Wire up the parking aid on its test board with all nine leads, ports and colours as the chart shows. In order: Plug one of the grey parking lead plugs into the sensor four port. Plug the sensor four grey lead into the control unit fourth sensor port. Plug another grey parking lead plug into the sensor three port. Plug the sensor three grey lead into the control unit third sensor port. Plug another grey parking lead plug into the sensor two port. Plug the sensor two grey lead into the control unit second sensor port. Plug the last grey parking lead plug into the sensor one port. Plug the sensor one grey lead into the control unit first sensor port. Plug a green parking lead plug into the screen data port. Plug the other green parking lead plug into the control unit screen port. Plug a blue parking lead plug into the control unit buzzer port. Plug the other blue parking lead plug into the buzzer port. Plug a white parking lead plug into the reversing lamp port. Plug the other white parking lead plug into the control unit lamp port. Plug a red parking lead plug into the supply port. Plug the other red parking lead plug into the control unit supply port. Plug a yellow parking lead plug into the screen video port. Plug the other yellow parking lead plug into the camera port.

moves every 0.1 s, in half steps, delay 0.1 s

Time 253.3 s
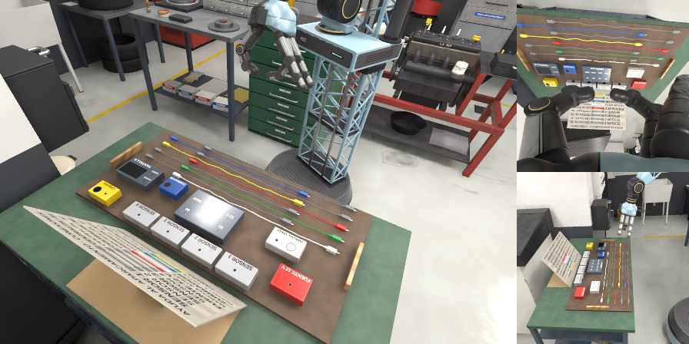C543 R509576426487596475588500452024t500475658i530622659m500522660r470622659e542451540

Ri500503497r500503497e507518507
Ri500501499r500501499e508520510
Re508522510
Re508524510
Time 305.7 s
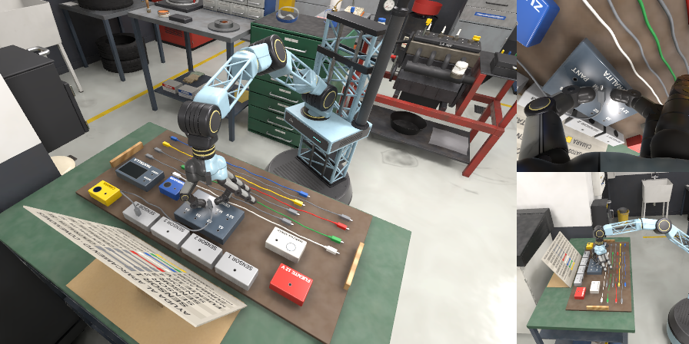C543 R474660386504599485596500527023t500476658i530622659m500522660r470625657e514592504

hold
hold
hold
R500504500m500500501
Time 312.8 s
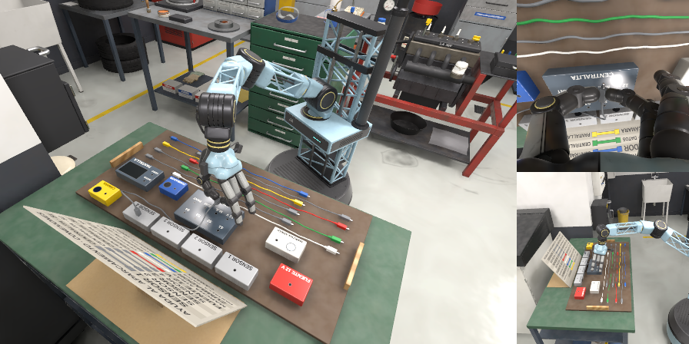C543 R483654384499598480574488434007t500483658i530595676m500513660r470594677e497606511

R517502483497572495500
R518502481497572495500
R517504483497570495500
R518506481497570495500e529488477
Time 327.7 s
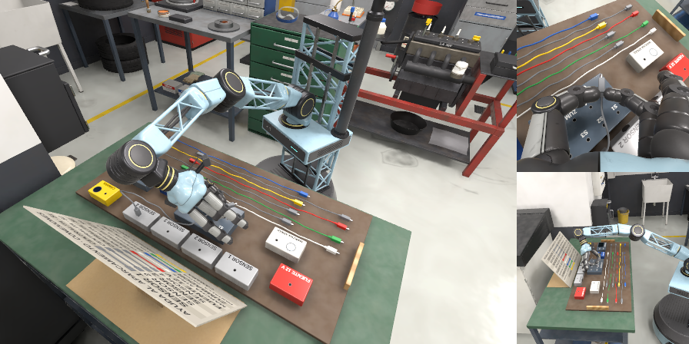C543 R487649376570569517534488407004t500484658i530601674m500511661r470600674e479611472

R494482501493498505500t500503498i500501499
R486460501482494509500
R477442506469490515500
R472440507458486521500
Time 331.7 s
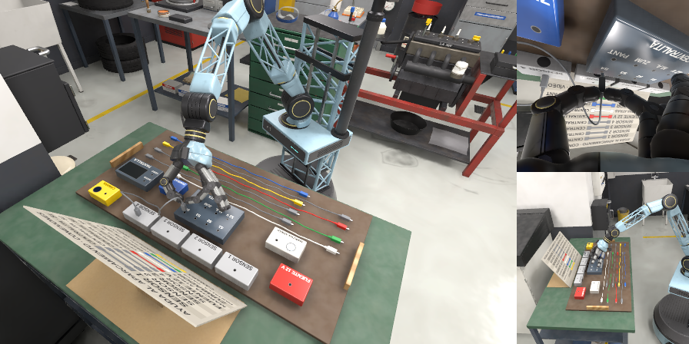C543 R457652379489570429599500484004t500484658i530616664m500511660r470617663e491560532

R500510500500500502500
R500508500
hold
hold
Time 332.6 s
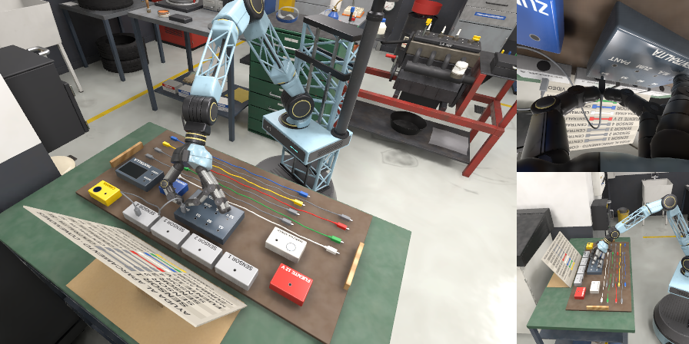C543 R457654379488570429599501484005t500484658i530621660m500511660r470620661e492560532

Rt500514491i500492506m500479486r500492506
Rt500516490i500494505m500477484r500492506
R498508500i500494504m500475483r500492505
Ri500494504r500492505
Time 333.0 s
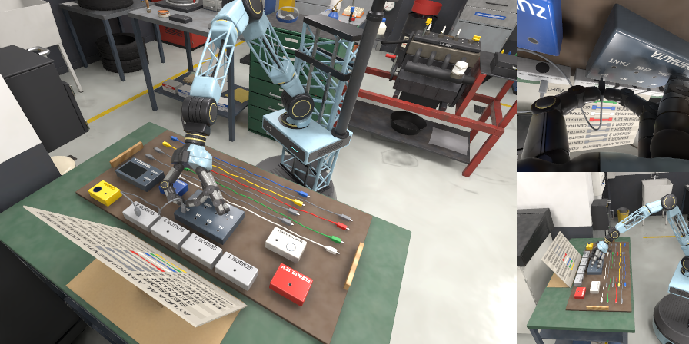C543 R457654379489570429599499484004t500484658i530615665m500511661r470610669e491560532

Rt500516490r500492505
Ri500492505r500492504
hold
R498504498
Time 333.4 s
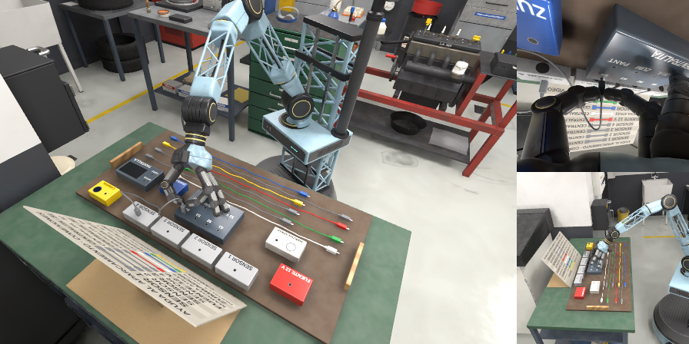C543 R457654379489570429599499484004t500484658i530614666m500511661r470599674e491560532

R500482498502500500500i500492505m500475482r500495502
R504458499505502497500
R514442499511506486500t500515491i500492505m500477484
R525446498517510471500t500512493i500492505m500482488r500496502
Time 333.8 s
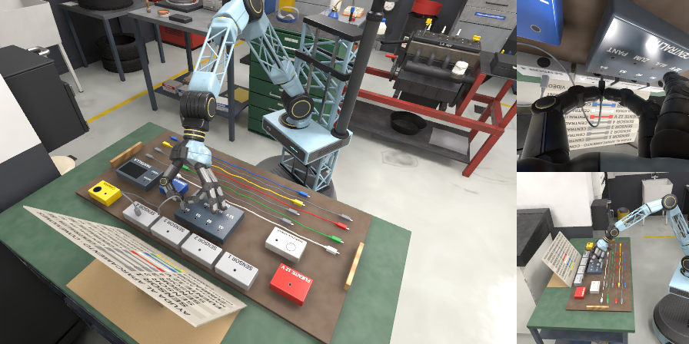C543 R458647379491573432598495482004t500484659i530606671m500511661r470595676e492559533

R531464497526516458500t500509495i500492505m500487492r500496502
R531480497531518451500t500510494i500494503m500484490r500498501
R534490494535520449500t500512492i500497501m500482488r500501500
R529496495537520452500t500514491m500480486r500502499
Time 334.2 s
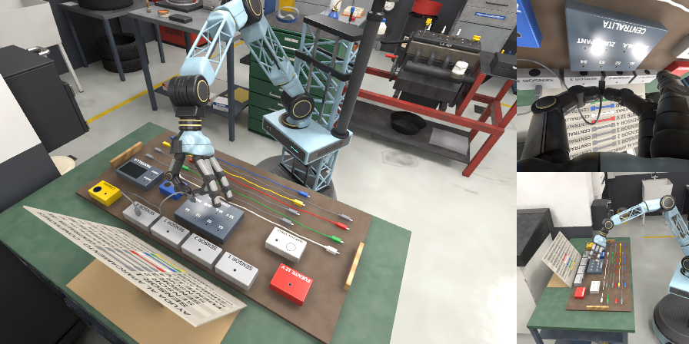C543 R465642379509585448589470467004t500484659i530597676m500511661r470593677e489563526

R533496496539520452500t500515490i500498500m500478484
R531498497541522454500t500516489i500497501m500476482
R529502497543522455500
R533502496544522457500
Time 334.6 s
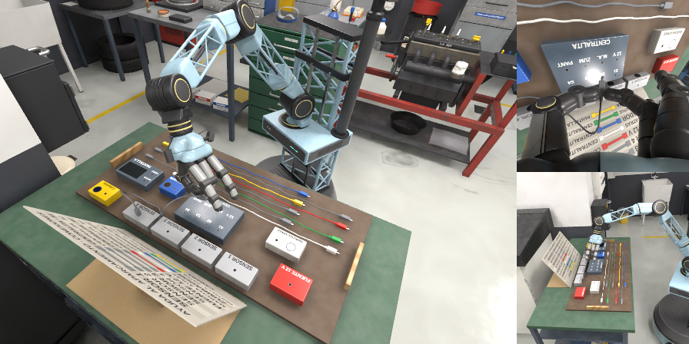C543 R472641379531590469570456444004t500484659i530595676m500511661r470594677e484572511

R531506495546522459500
R533508496549522462500
R533512496551520462500
R534518494551518464500
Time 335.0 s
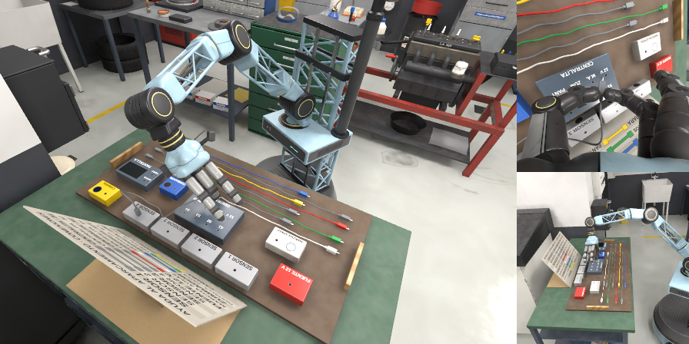C543 R479642379552585492548462421004t500484659i530594676m500511661r470594677e481585494

R535528496551518466500
R537538496548516470500
R535550498541512477500
R529556499529508485500
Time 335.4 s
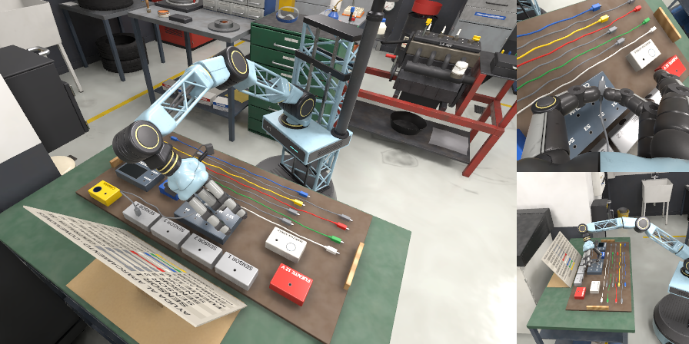C543 R487649378568572510532482407004t500484659i530594676m500511660r470594677e480599480

R518548501516504491500
R506532501t500514491i500499501m500480487r500499500
R500520500t500510494i500496502m500485491r500496501
R500512500t500508495i500497501m500488493r500498501
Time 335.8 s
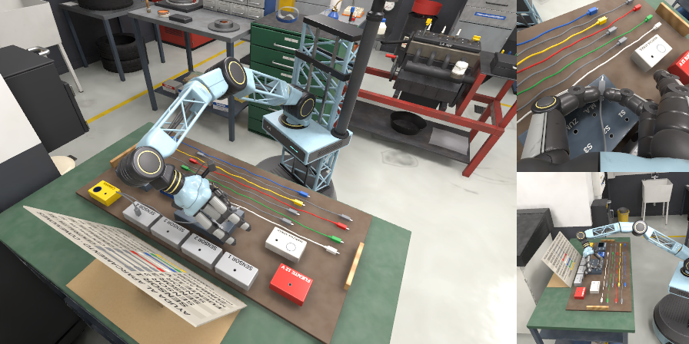C543 R489657378572568514530488405004t500484659i530593677m500511661r470592677e479604478

R500508502i500499500r500501500
Rt500509494i500502499m500487492
Rt500511493i500503499m500484490r500502499
Rt500512493m500482488
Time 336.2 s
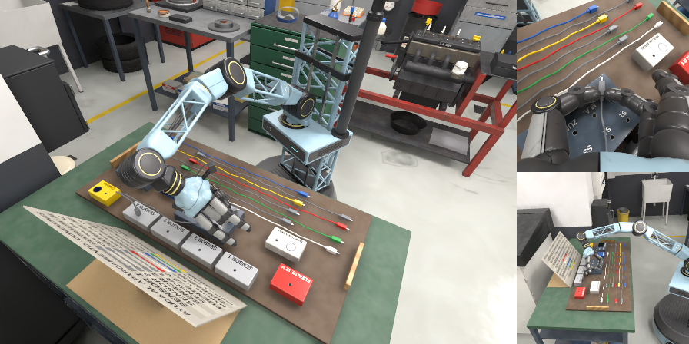C543 R490657379571569514530488405004t500484658i530593677m500511661r470593677e479604478

Rt500510495m500485491
Rt500503498i500499500m500495497r500499500
Rt500499500m500501500
hold
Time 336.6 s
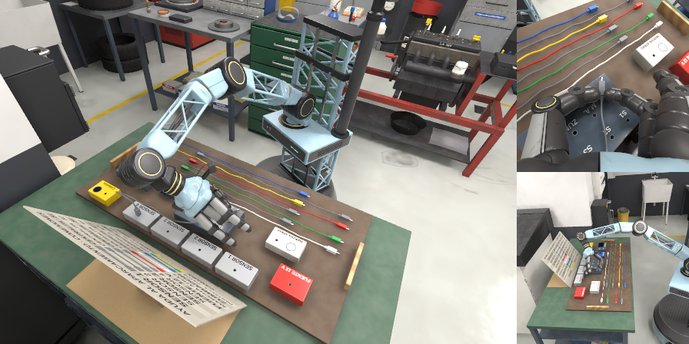C543 R489657379571569514530488405004t500484658i530593677m500512661r470593677e479604478

Rt500498500m500501500
R500500500t500498500m500501500
Rt500496500m500503500
Rt500494500i500510495m500509500r500510496
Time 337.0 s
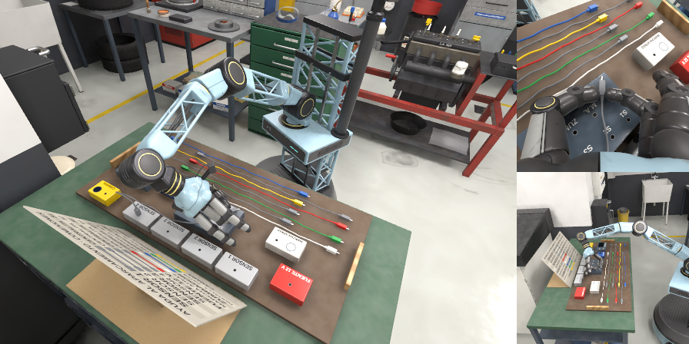C543 R489658378571569514530488405009t500482658i530593677m500514661r470592677e478604478

Rt500493500i500517491m500510500r500520490
Rt500495500i500522488m500507500r500522487
Ri500519488m500502499r500518488
Rt500499500i500513490r500513490
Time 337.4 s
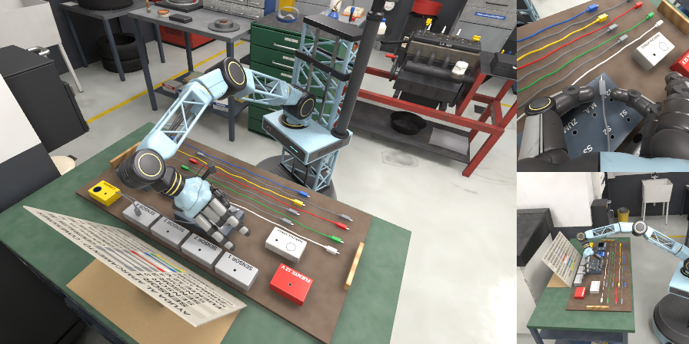C543 R489658378571569514530488405024t500476658i530617664m500522661r470615664e478604478

Rr500508493
Ri500505496r500505496
R500498500
R496488499r500501499
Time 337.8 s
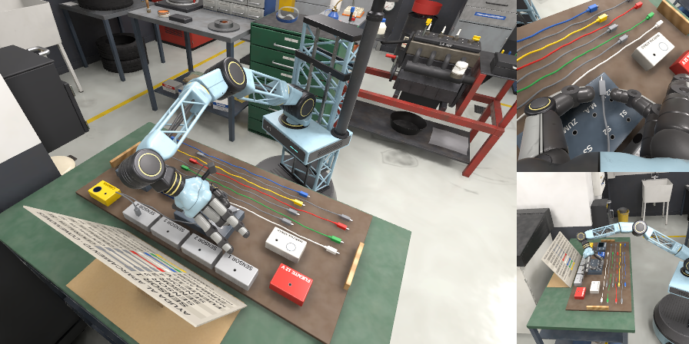C543 R489658378571569514530488405024t500475658i530620661m500522660r470625657e478604478

R494480499i500505496
R494480499
R496486497i500502498
R498492500
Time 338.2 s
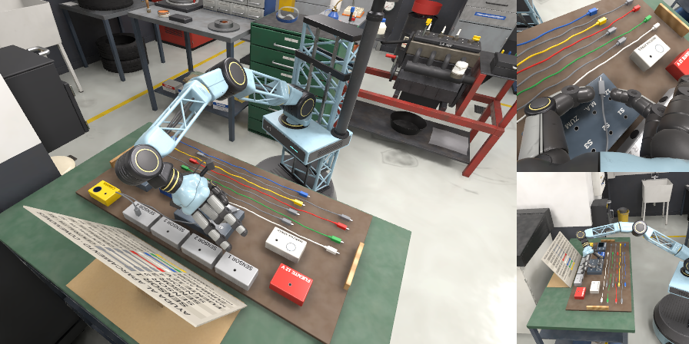C543 R488654378571569514530488405024t500475658i530624657m500522660r470624657e479604477

R498496500
hold
hold
hold
hold
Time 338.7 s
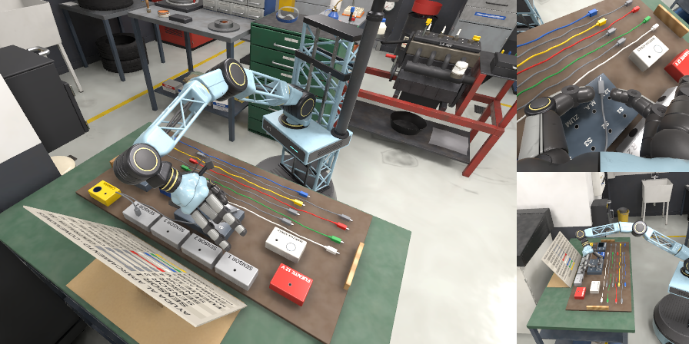C543 R488654378571569514530488405024t500475658i530624657m500522660r470624657e479604477

R504510501500496500500
R506522501500492502500
R506526499
R502522500
R500514502
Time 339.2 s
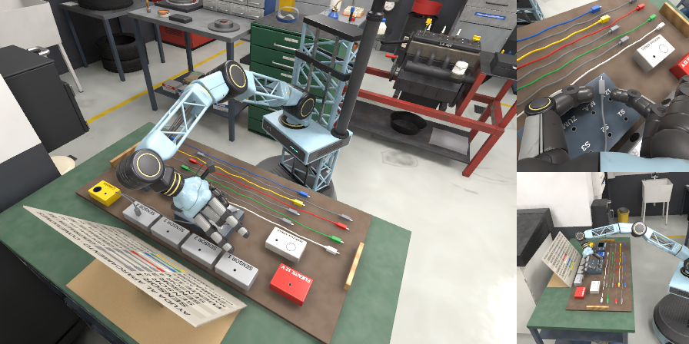C543 R489658378570569516534488407024t500475658i530624657m500522660r470624657e479606476

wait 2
R500504500
R498506500
Rt500501500
hold
Rr500499501
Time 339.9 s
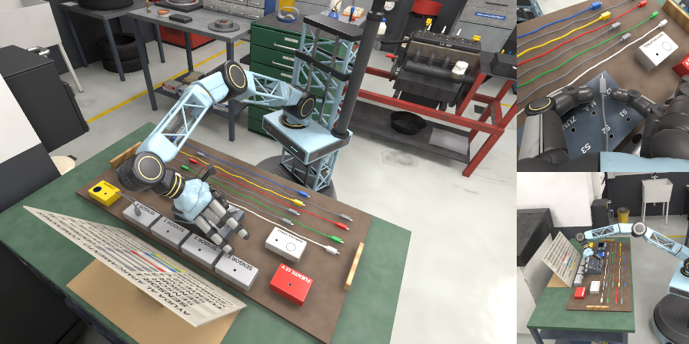C543 R489659378570569516534488407023t500476657i530624657m500522660r470624657e479606476

hold
Rt500500501
hold
Rt500501501m500498500r500501500
Rt500504500m500495500
hold
Rt500504500m500495500
R500504500m500495500
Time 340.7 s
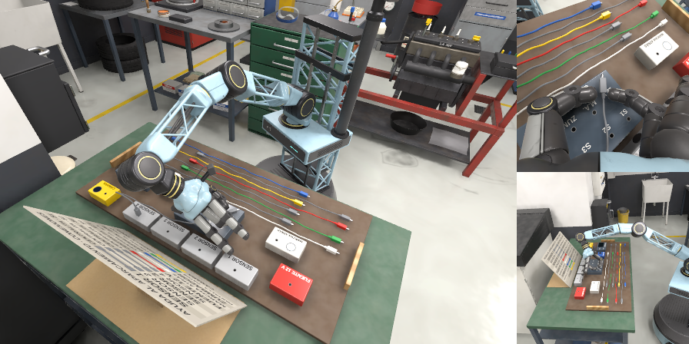C543 R488659378570569516534488407015t500479657i530624657m500517660r470625656e479606476

Rt500503500m500495500
Rt500503500m500495500
Rt500504500m500495500
Rt500500501m500499500
Rt500502499i500498502m500495497r500497502
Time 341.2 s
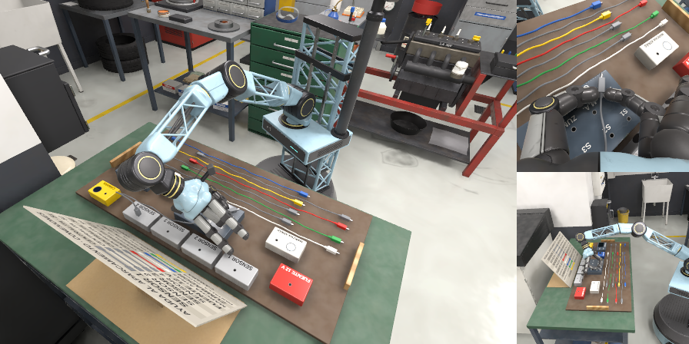C543 R488659378570569516534488407007t500482658i530624657m500512661r470625656e479606476

Ri500496504r500495504
R500498500t500503499m500494497r500494505
R500490500i500498502m500495498
R500480500i500499501r500495504
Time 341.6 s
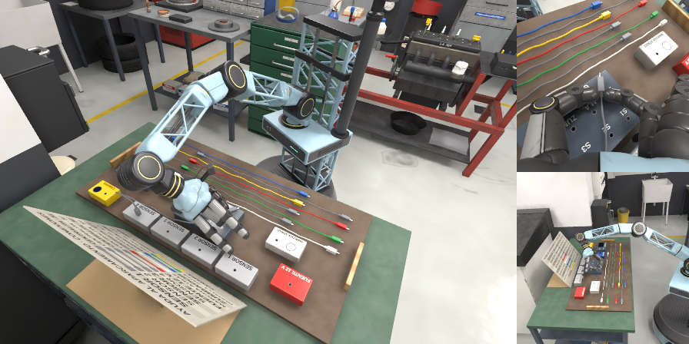C543 R488658378570569516534487407005t500482658i530621660m500511659r470621660e479606476

R498472500t500504498i500499501m500494497r500496504
R496468499t500505498i500497502m500493497r500495504
R496470499i500496503r500493505
R498476500t500506497i500495504m500492496r500496503
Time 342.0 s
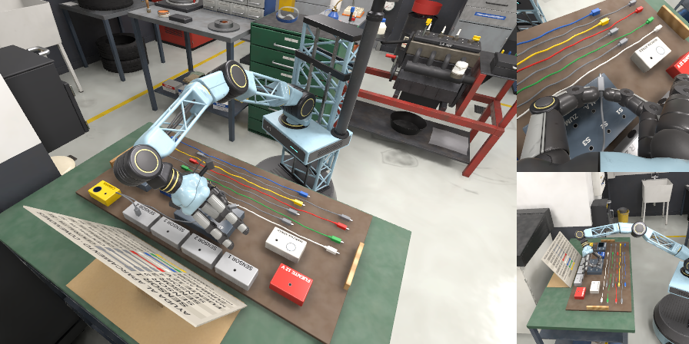C543 R488652378570569516534488407005t500483658i530618663m500511660r470614666e480605475

R500482500t500507497i500492506m500490495r500494504
R500490500t500507496r500493504
Rm500489494r500494504
Rt500508495i500495503m500488493r500493504
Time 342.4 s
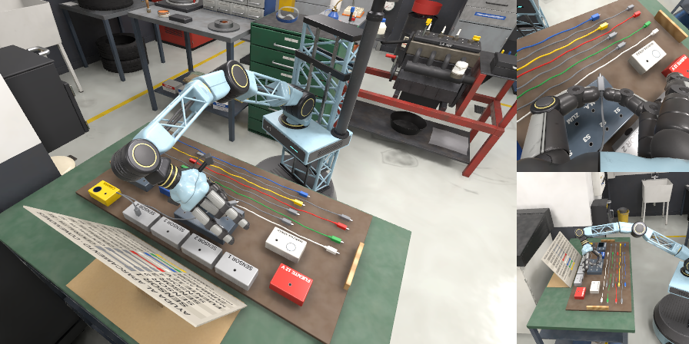C543 R488650378570569516534488407005t500483658i530611668m500511661r470607670e481605475

Ri500495503r500493504
R500502500i500495503
R500514500i500494503r500495502
R500528500i500495503r500496502
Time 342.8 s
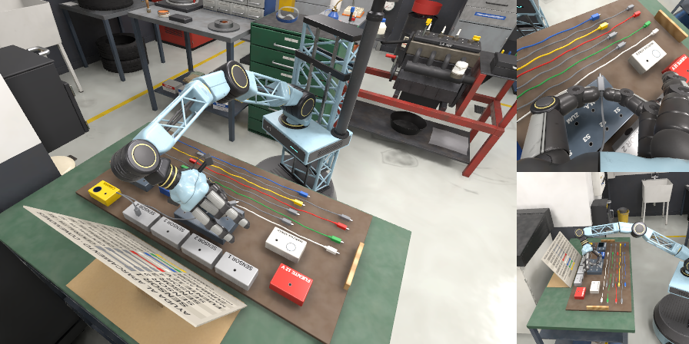C543 R488651378570569516534488407005t500483658i530604672m500511661r470600674e481605475

R500536502i500495502r500496502
R500536502i500496502r500496501
R500522500
Ri500496502
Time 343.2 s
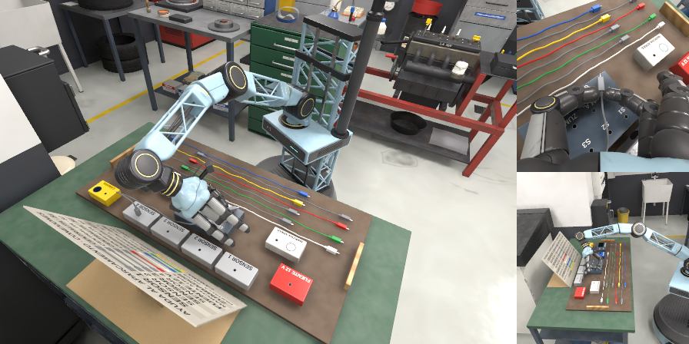C543 R488657378571569516534488407005t500483658i530599675m500511661r470594676e479606475

hold
hold
Rt500506497m500490495
Rt500502499i500501500m500497499
Rt500499500m500501500
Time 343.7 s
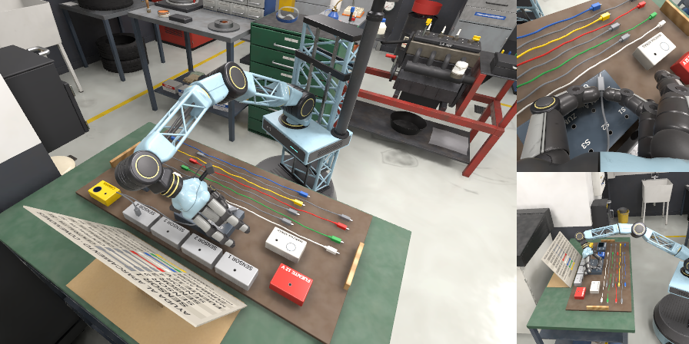C543 R488657378570569516534488407005t500483658i530596676m500511661r470594676e480606475

hold
Rt500498500
Rt500497500i500506496m500504500r500507497
Rt500495500i500514492m500507500r500518491
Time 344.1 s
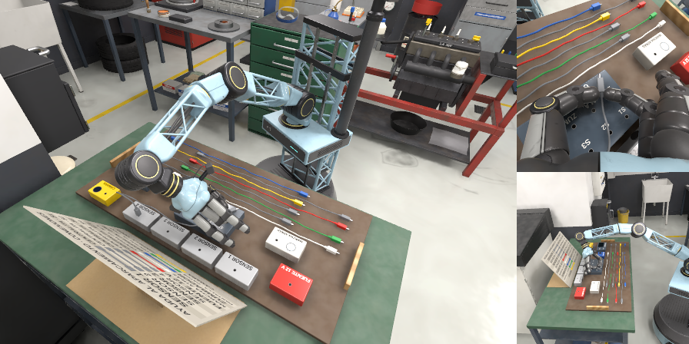C543 R488657378570569516534488407007t500482658i530597676m500512661r470594676e480606475

Rt500493500i500520487m500510500r500518490
Ri500516489r500519488
Rt500497500i500513490r500513490
Rt500499500i500508493r500509493
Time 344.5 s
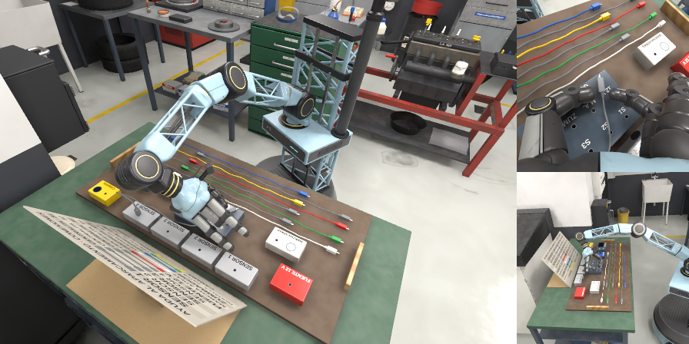C543 R488657378570569516534488407023t500475658i530617663m500521661r470618663e480606475

Ri500505495r500504496
Rt500501500i500503497
Rm500500499r500505496
hold
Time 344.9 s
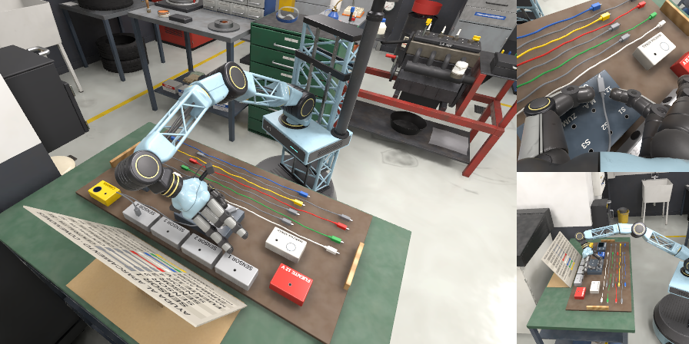C543 R488657378570569516534488407024t500475658i530624657m500522661r470621661e480606475

R500494502
R500488502
hold
R500496500
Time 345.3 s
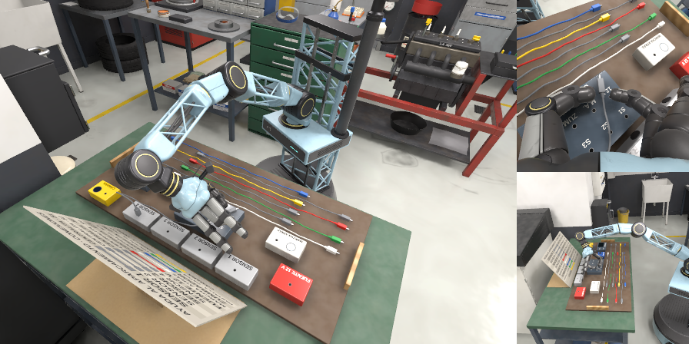C543 R488656378570569516533488407023t500476658i530624657m500522660r470625657e480606475

hold
R500498500
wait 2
R500486500491492503500
R502470502481484507500
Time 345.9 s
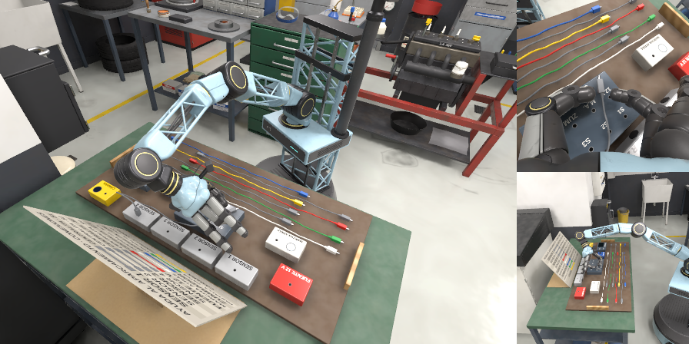C543 R488656378570569516534487407023t500476658i530624657m500522660r470625657e480605475

R504460503469474513500
R504462503463466516500
R506468503458460517500
R506470503458456519500
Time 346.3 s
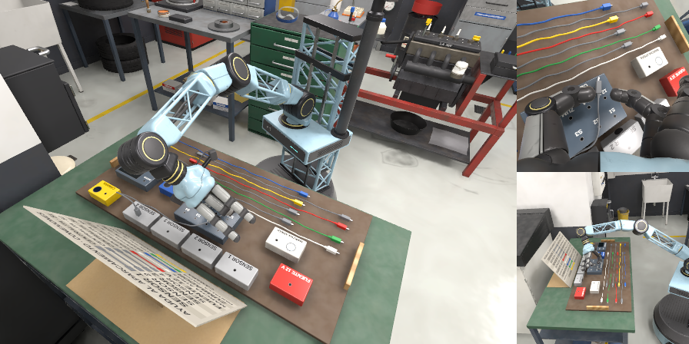C543 R488649378561578513553471420023t500476658i530624657m500522660r470625657e483596480

R506474503457452523500e511448539
R506480503459450523500
R503482505463450524500
R506484503465448524500
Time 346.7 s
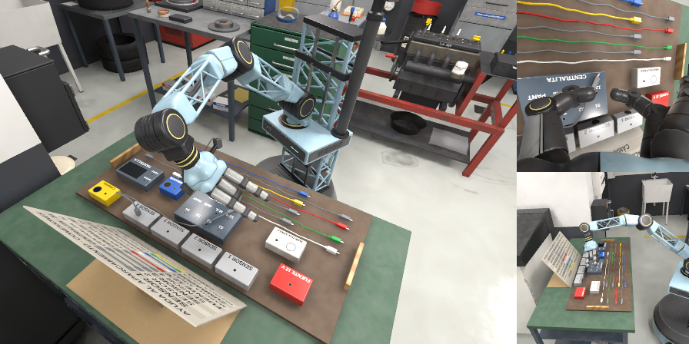C543 R489644379545589506581463454023t500476658i530624657m500522660r470625657e485586488

R506488501467446527500
R506490503471446527500
R505490505475446528500
R506492503477444528500
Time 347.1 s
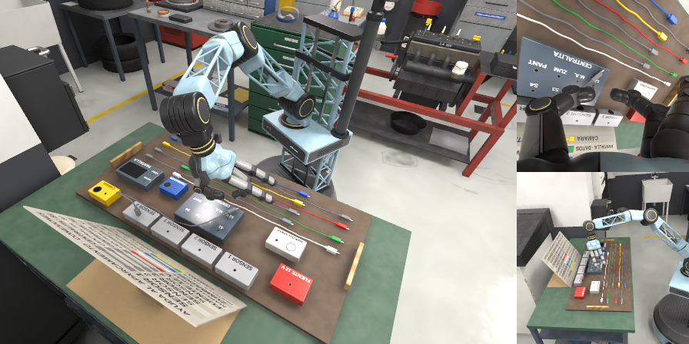C543 R490642379526597499596474497023t500476658i530624657m500522660r470625657e489577495

R506496503478444531500
R506496503480444531500
R506496503484444532500
R506498503488444532500
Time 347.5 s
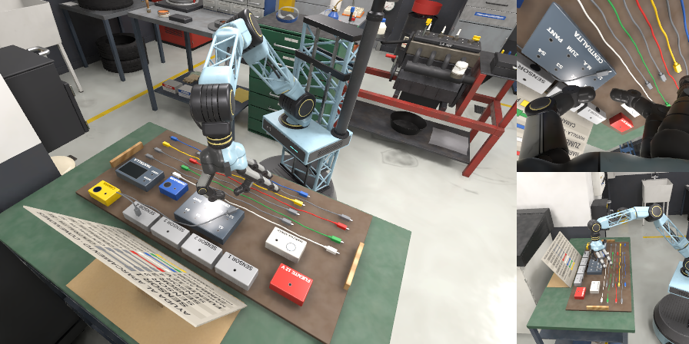C543 R490642379509599492594494534023t500476658i530624657m500522660r470625657e492572500

R506498503490444535500
R505498505494444535500e516474527
R507500505496444536500
R506502503500444536500
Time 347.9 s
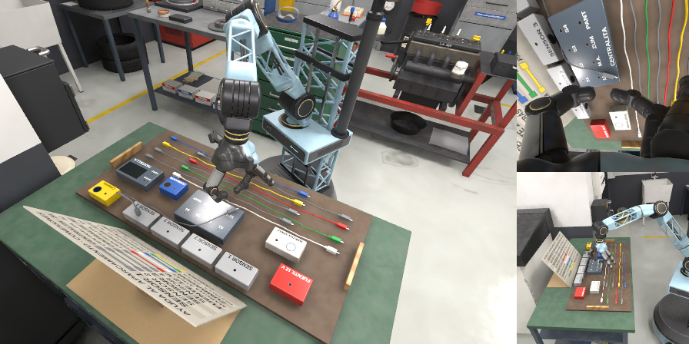C543 R491641380487598484567521572023t500476658i530624657m500522660r470625657e496565507

R506500503501446539500
R508502501503446539500
R506504503507448540500
R505504505509450542500
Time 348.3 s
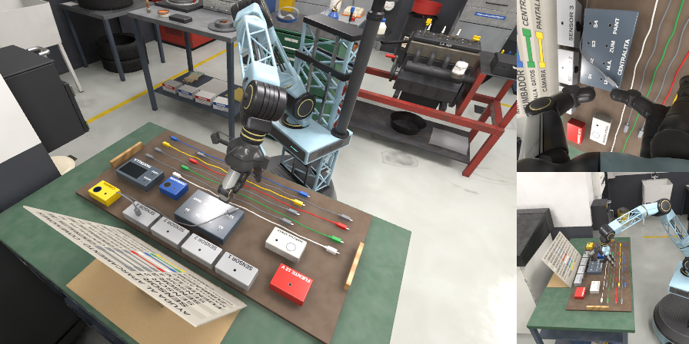C543 R491642380469592476526532591023t500476658i530624657m500522660r470625657e502560511

R506506503513450543500
R508506503515452543500
R506510503517454544500e522490500
R508510503519456544500e521492498
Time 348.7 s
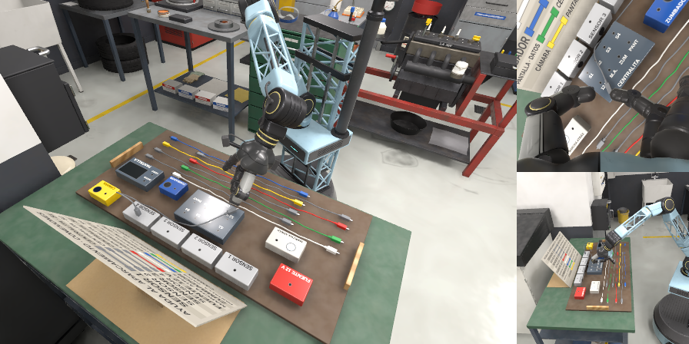C543 R492643380451582470483524595023t500476658i530624657m500522660r470625657e507557512

R506514503519460542500e519494493
R506516503518468536500
R503518505513476529500
R504518503511484520500
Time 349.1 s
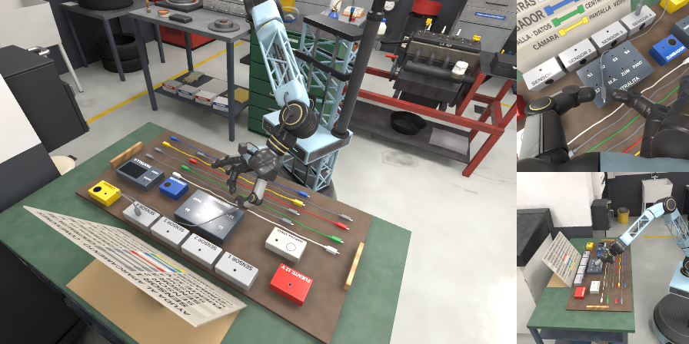C543 R493646381439571466453503588023t500476658i530624657m500522660r470625657e510556511

R502512502506492511500
R500508500
hold
hold
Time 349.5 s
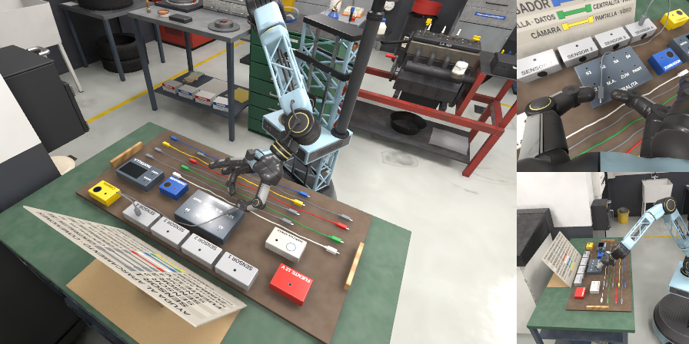C543 R493648381436568465449496586023t500476658i530624657m500522660r470625657e511557509

hold
R500514500
R502528500
R502540498
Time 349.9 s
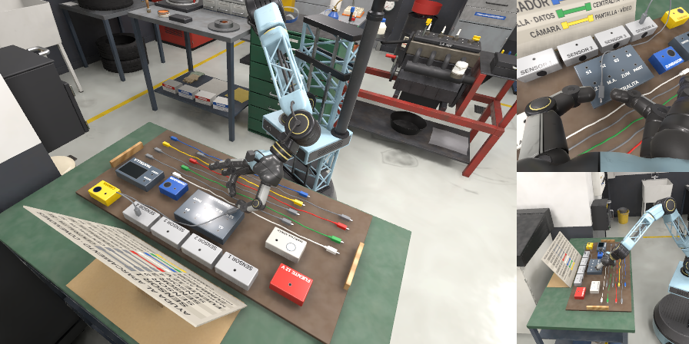C543 R493651381436568465449496586023t500476658i530624657m500522660r470625657e510557508

R502538500500500502500
R500536500
R502528500
R500516502e489508494
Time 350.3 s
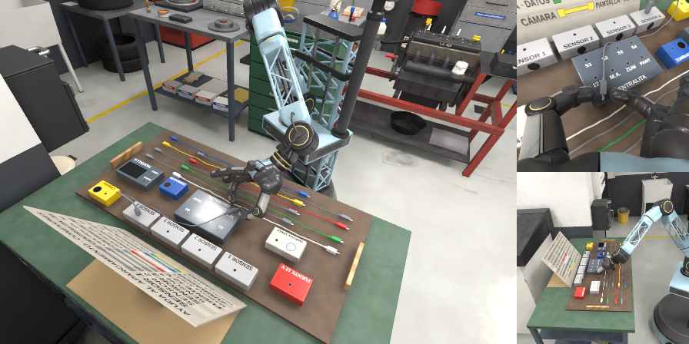C543 R493657381435567465449495586023t500476658i530624657m500522660r470625657e510559505

R500506502
hold
hold
R498500500t500501500m500499500
Rt500505500m500495500
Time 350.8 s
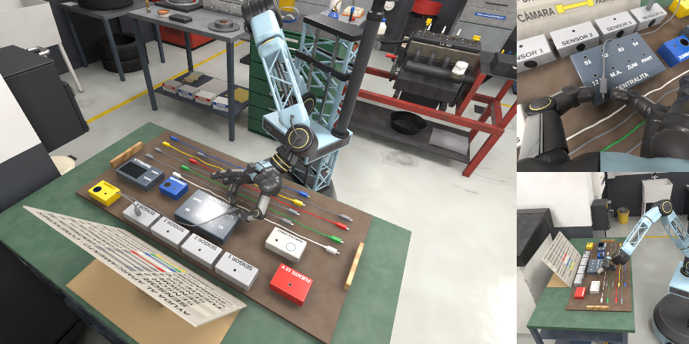C543 R493659381435567465449496586023t500476658i530624657m500522660r470625657e508560505

hold
Rt500504500m500495500
Rt500503500m500495500
Rt500503500m500495500
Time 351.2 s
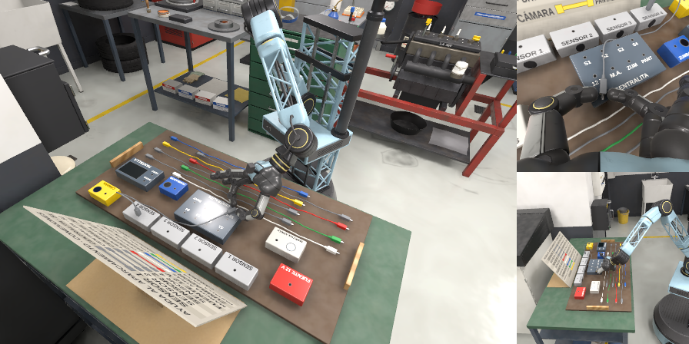C543 R493659381435567465449496586012t500481658i530624657m500516660r470625657e508560505

Rt500503500m500495500
Rt500501500m500500501
Rt500504497i500498503m500492495r500497502
Rt500510493i500495504m500483489r500494505
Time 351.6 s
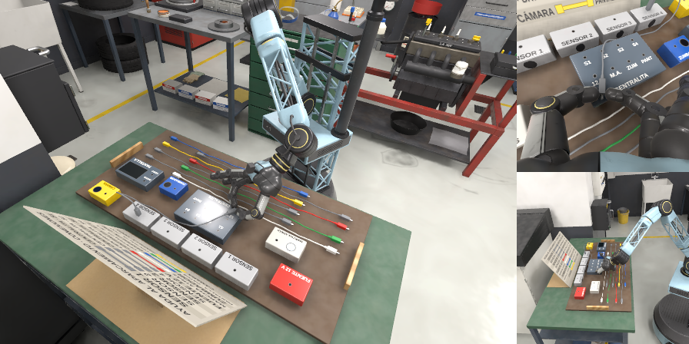C543 R493659381435567465449496586009t500482658i530624657m500514661r470625657e508560505

R500494502t500514491i500493506m500477484r500493506
R500486502i500492506m500478486r500492506
R502476502t500515492i500492506m500477486r500492506
R504472501i500492506r500492506
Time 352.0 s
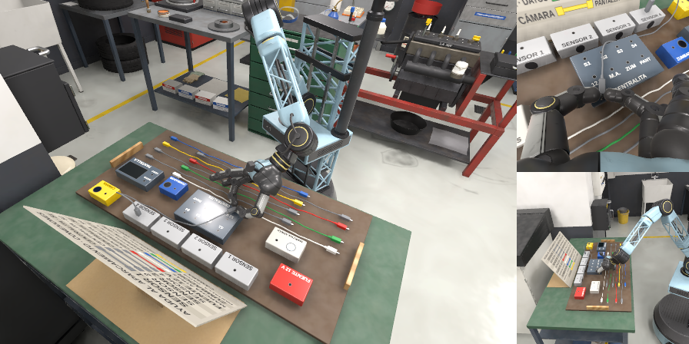C543 R493657381435567465449496586005t500483657i530616663m500512659r470616664e508560505

R504470501i500492505m500477485r500492505
R502470502i500492505r500492505
R502476502i500492505r500492505
R502482502i500492505r500492505
